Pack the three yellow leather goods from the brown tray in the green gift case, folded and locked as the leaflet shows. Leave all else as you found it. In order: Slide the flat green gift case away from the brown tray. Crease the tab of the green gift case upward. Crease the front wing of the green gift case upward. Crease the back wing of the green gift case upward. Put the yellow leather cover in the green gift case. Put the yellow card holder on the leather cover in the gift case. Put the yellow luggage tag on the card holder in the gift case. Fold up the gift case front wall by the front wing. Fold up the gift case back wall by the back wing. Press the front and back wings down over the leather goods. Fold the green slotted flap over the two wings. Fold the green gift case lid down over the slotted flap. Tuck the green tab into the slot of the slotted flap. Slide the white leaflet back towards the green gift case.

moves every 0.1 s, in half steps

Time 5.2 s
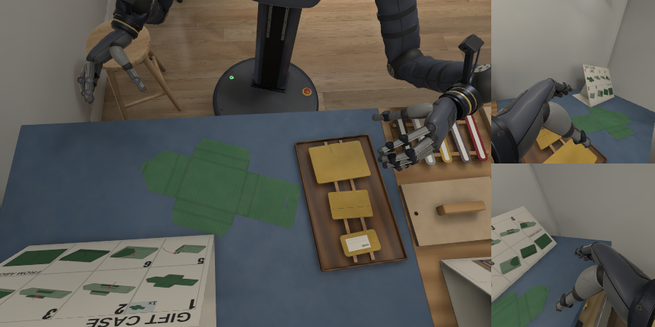C569 R426644349520557420405490469096t515488623i521606624m504606625r487607622l472604602e428676451 L568628314413549499522542588096t515512623i521394624m504394625r487393622l472396602e618670393

hold
R500496500 L500496500
R500486500e500486500 L500486500e500486500
R500472500e500470503 L500472500e499472501
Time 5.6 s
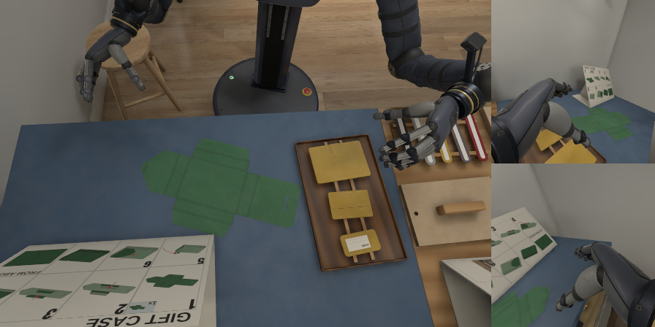C569 R426642348520557420405490469096t515488623i521606624m504606625r487607622l472604602e428675451 L568626314413549499522542588096t515512623i521394624m504394625r487393622l472396602e618669393

R500460500e501460501 L500460500e500460500
R499452501e498456496 L501452501e503456497
R500450500e497456492 L500448500e504454496
R500452500e497458494 L500452500e501456496
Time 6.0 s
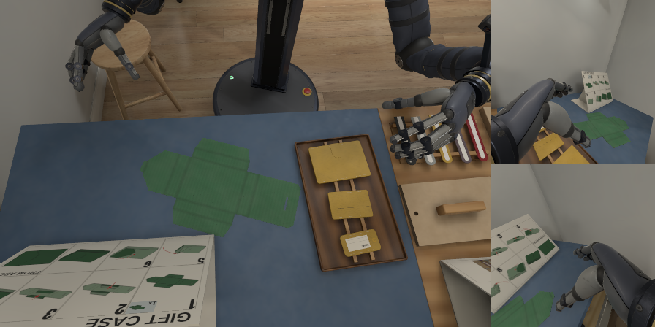C569 R426631349520557420405490469096t515488623i521606624m504606625r487607622l472604602e427666450 L568615314413549499522542588096t515512623i521394624m504394625r487393622l472396602e618660392

R500456500e499458499 L500458500e500460500
R501460501e500460500 L499460501e499460501
R501462501e501460501 L499462501e500460500
R500462500e501460501 L500462500e499460501
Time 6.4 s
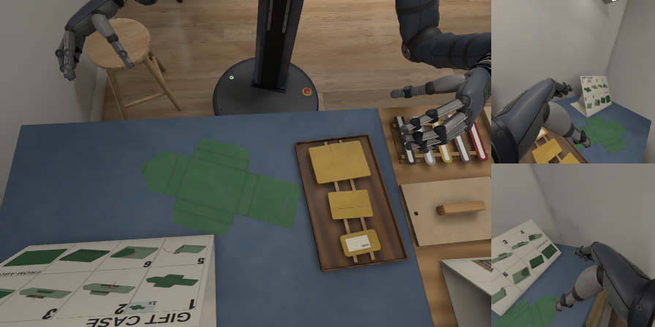C569 R426622349520557420405490469096t515488623i521606624m504606625r487607622l472604602e427657450 L568606314413549499522542588096t515512623i521394624m504394625r487393622l472396602e618651392

R500460500e501460501 L500460500e500460500
R500460500e500460500 L500460500e500460500
R500460500e500460500 L500460500e500460500
R500462500e500460503 L500462500e499460501
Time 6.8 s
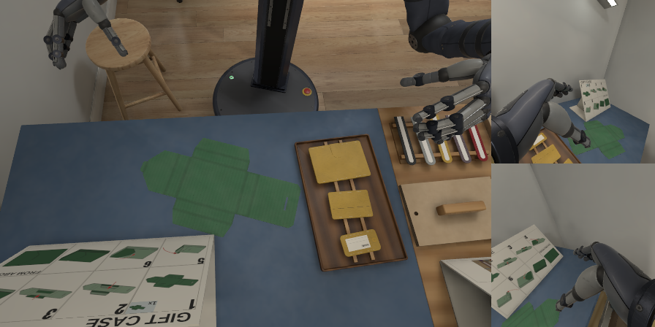C569 R426613349520557420405490469096t515488623i521606624m504606625r487607622l472604602e427648450 L568597314413549499522542588096t515512623i521394624m504394625r487393622l472396602e618642392

R500468500e503462508 L500468500e499462504
R500478500e506470511 L500478500e496472507
hold
hold
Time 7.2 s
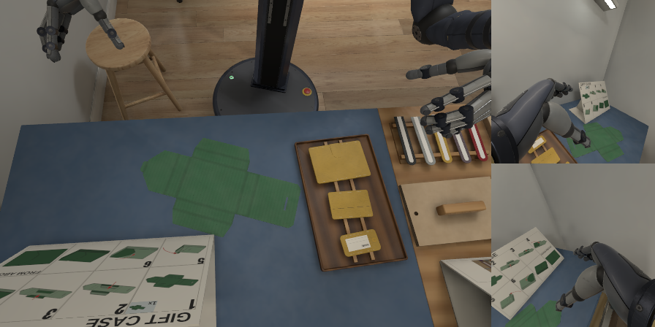C569 R427609349520557420405490469096t515488623i521606624m504606625r487607622l472604602e428641451 L568593314413549499522542588096t515512623i521394624m504394625r487393622l472396602e617636393

hold
L500498500
hold
B502500499
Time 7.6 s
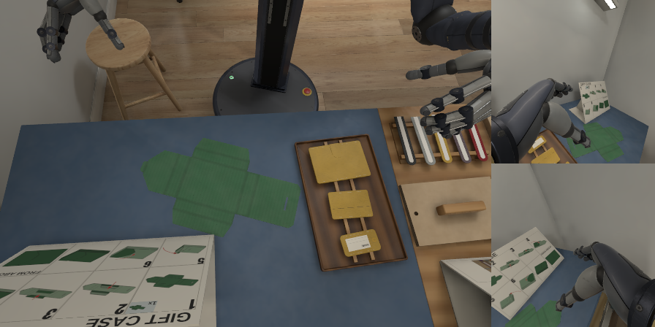C569 R426609349520557420405490469096t515488623i521606624m504606625r487607622l472604602e428642451 L568593314413549499522542588096t515512623i521394624m504394625r487393622l472396602e617636393

B511500496
B526500491
B538500487
B542499485
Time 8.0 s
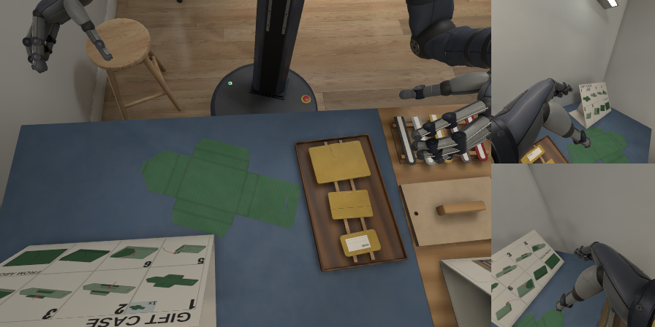C569 R421609339518557420405490472096t515488623i521606624m504606625r487607622l472604602e426642444 L561593301413549501524542587096t515512623i521394624m504394625r487393622l472396602e614636381

B536499486
B523500492
hold
hold
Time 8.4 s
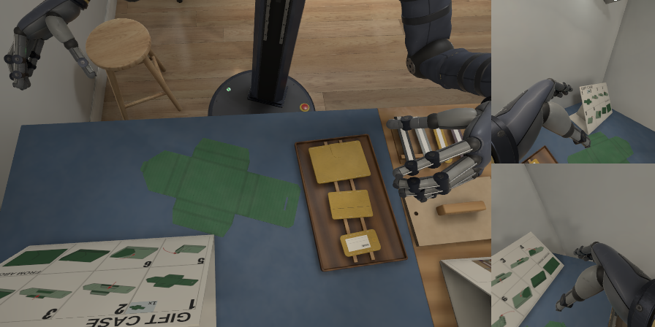C569 R416610333516557420404491474096t515488623i521606624m504606625r487607622l472604602e423642436 L555593292413549503527542587096t515512623i521394624m504394625r487393622l472396602e609636368

hold
hold
hold
hold
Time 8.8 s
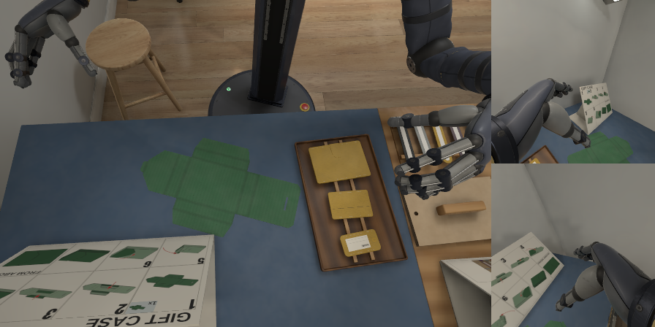C569 R416610334516557420404490474096t515488623i521606624m504606625r487607622l472604602e423642436 L555593292413549503527542587096t515512623i521394624m504394625r487393622l472396602e609636369

hold
hold
hold
hold
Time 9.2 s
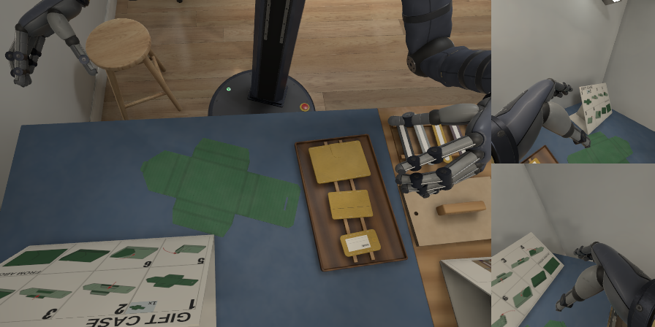C569 R416609334516557420404490474096t515488623i521606624m504606625r487607622l472604602e423642436 L555593292413549503526542587096t515512623i521394624m504394625r487393622l472396602e609636369

R528536485502488515500 L471540506494490492500
R555572472503476532500 L444580514491478483500
R564584469503472538500 L433594517488474481500
R564584469503472538500e514504535 L433592517488474481500
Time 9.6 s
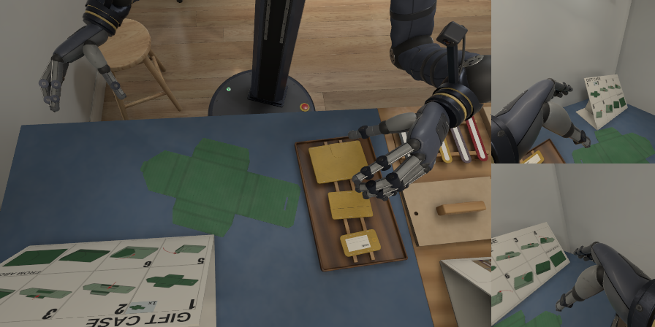C569 R427624328515563424414470458096t515488623i521606624m504606625r487607622l472604602e426643443 L544610294420558486518546587096t515512623i521394624m504394625r487393622l472396602e604643379

R565586467503472538500e512502525 L433594514488474481500e435544577
R568588467502472537500e513506512 L433594514488476481500e424540577
R568586467502472537500 L433594514489476479500e440528575
R567584469503472538500 L433596514488474478500e465514568
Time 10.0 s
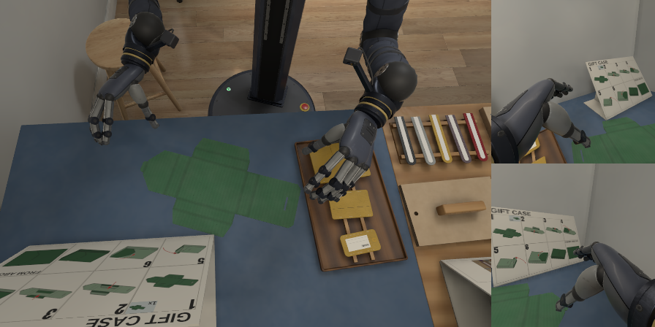C569 R442643321512569428437449441096t515488623i521606624m504606625r487607622l472604602e429644446 L530631296434567466509551586096t515512623i521394624m504394625r487393622l472396602e590651396

R565584467503472538500 L433596514486474479500e467510562
R562580467503472535500 L434596513488474481500e448508560
R539548481502482521500 L434596513488474481500e425506559
R511516494 L437588513488476481500e412500558
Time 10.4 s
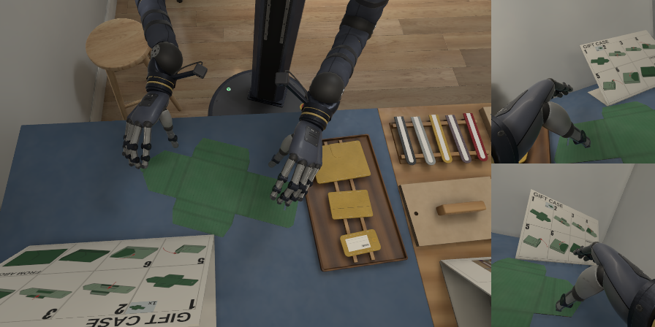C569 R452657316508572431459440432096t515488623i521606624m504606625r487607622l472604602e432646442 L516653299452571449500558581096t515512623i521394624m504394625r487393622l472396602e579653410

R500500500 L459552512492486488500e439498537
L487516505497496494500
hold
hold
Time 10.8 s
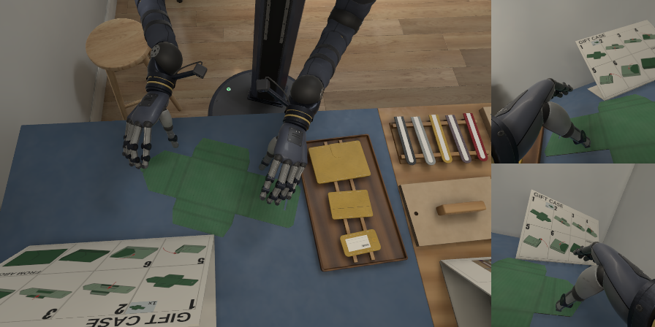C569 R452657316508572431458440432096t515488623i521606624m504606625r487607622l472604602e432646442 L512657300457572445499560580096t515512623i521394624m504394625r487393622l472396602e571653414

R500500500
hold
R499500501
R499500501
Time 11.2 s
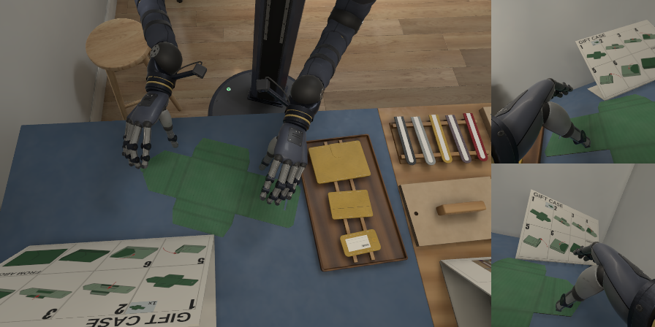C569 R452657316509572431458440432096t515488623i521606624m504606625r487607622l472604602e432646442 L512657300457572445499560580096t515512623i521394624m504394625r487393622l472396602e571653414

hold
L500500500
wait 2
Lt505497501i500497499m500499500
Lt534476502i501487494m500492499r500497499
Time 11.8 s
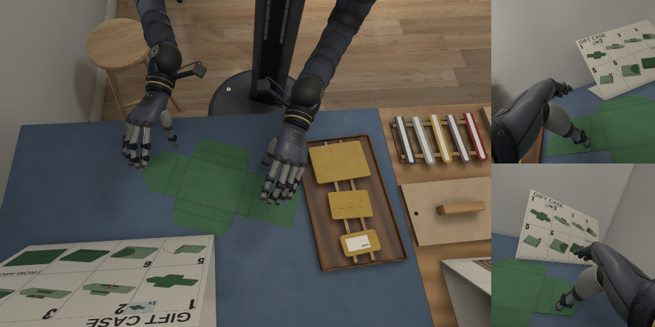C569 R452657316509572431458440432096t515488623i521606624m504606625r487607622l472604602e432646442 L512657299457572445499560580096t516512623i521394624m504394625r487393622l472396602e571653414

Lt557446489i503478488m500478495r499488496l498496497
Lt553420469i505468477m500465486r497475488l494493495
Lt516412454i505474479m500468484r496472484l491487489
Lt485433461i503485486m501480486r497481486l490484486
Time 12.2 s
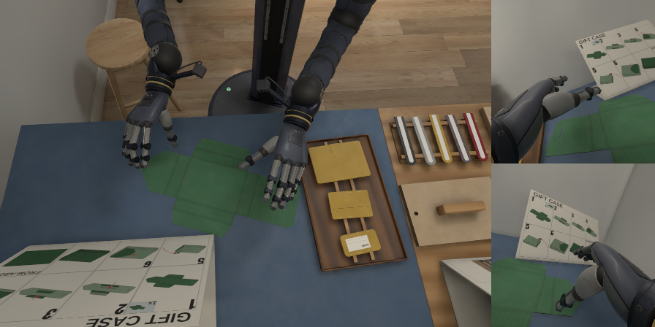C569 R452657316508572431458440432096t515488623i521606624m504606625r487607622l472604602e432646442 L512657299457572445499560580058t580434597i526362604m504359614r485369611l467391599e571653414

Lm501490491r498490491l493489489
Lt489490495i499503503m500496496l497495494
Lt496505505i493524519m499520513r500507506
Lt494520511i489556529m499569518r502547519l502520511
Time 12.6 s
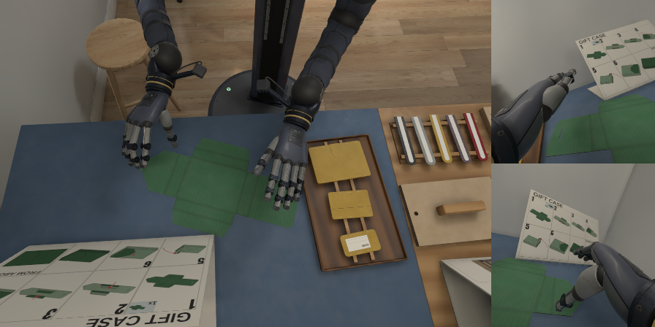C569 R452657316508572431458440432096t515488623i521606624m504606625r487607622l472604602e432646442 L512657299457572445499560580026t559400578i525364606m504354609r483361604l461382592e571653414

Lt484533511i493579522m501599485r505588500l509559508
Lt472543502i498571506m502580458r506586462l515576480
Lt470539494i501542497m502538456r505551446l513555457
Lt479525493i500514497m501508479r502514462
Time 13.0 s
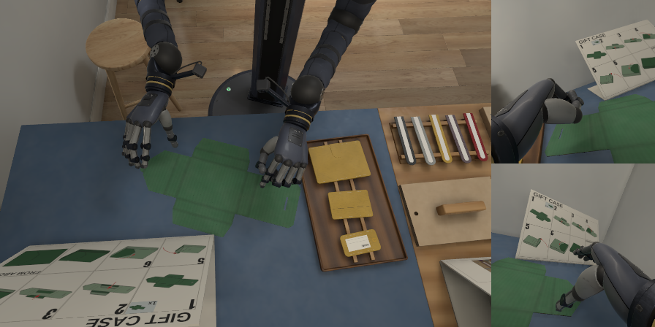C569 R452657316508572431458440432096t515488623i521606624m504606625r487607622l472604602e432646442 L512657300457572445499560580000t533443586i517450625m505455584r489459580l475459578e571653414

Lt491511496i500502499m501502493
Lm500500495r500500496l501500495
Rt505503501i500503499 Lt499501499m500500496l500500498
Rt534524502i501513494m500508499r500503499 Lt497501498i500501500
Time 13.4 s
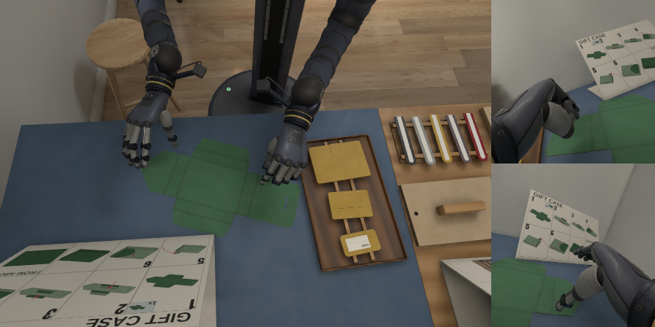C569 R452657316508572431458440432096t516488623i521606624m504606625r487607622l472604602e432646442 L512657299457572445499560580000t524454582i517452624m506457575r490460566l478461560e571653414

Rt557554489i503522488m500522495r499512496l498504497 Li500500501
Rt553580469i505532477m500535486r497525488l494507495
Rt516589453i505526479m500532484r496528484l491513489
Rt486567461i503515486m500520486r497520486l490516486
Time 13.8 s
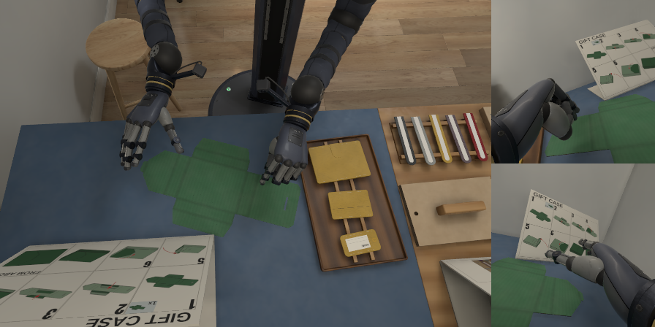C569 R452657316508572431458440432057t580567596i526638604m504640614r485630611l467609599e432646442 L512657299457572445499560580000t521456580i518453624m506457574r490460566l478461560e571653414

Rm501510491r498510491l493511489
Rt487510496i499497503m500503496r499504496
Rt495494506i493476519m500479513r500493506l499501499
Rt494479512i489444529m499431517r502455519l502480512
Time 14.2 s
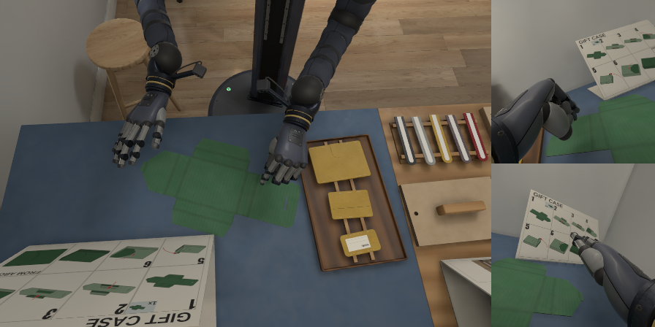C569 R452657316508572431458440432025t558600578i525636606m504645609r483639604l461618591e432646442 L512657299457572445499560580000t521456580i518453624m506457574r490460566l478461560e571653414

Rt484466511i493421522m501402485r505413500l510440509
Rt472457501i498429506m502421456r506414462l516424480
Rt471462493i501458497m502463454r505448446l512445459
Ri500486497r502485462l509480461
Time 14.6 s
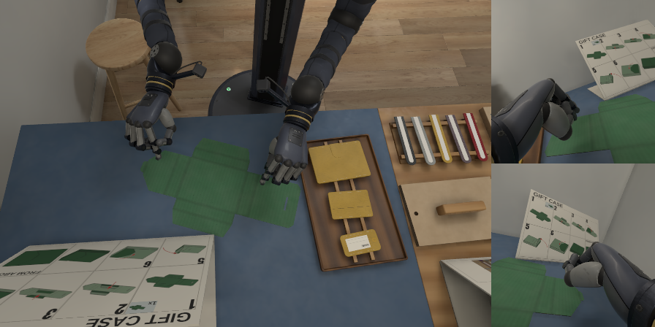C569 R452657316509572431458440432000t533557585i518550625m505545582r489542580l475541578e432646442 L512657299457572445499560580000t521456580i518453624m506457574r490460566l478461560e571653414

Rt491490496i500498499m501499493l503498482
Rt495497497r500500496l501500494
R499516499t499499499 L500518500e503500500
R496548496t497498499i500499500r500500499 L500548497500498500500e508500500
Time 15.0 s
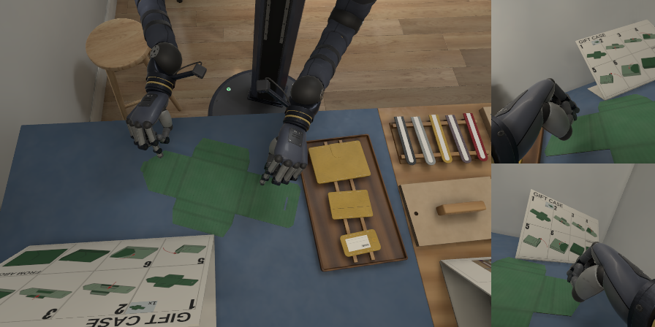C569 R452658316508572431458440432000t524546581i518548624m506544575r490541566l478539560e433646443 L512658299458572445499560580000t521456580i518453624m506457574r490460566l478461560e571653414

R493564496i500500501 L501564496e508500500
R494562497 L501560499e503500500
R499550499500498500500 L501546499e499500501
R499534499 L500534500e497500500
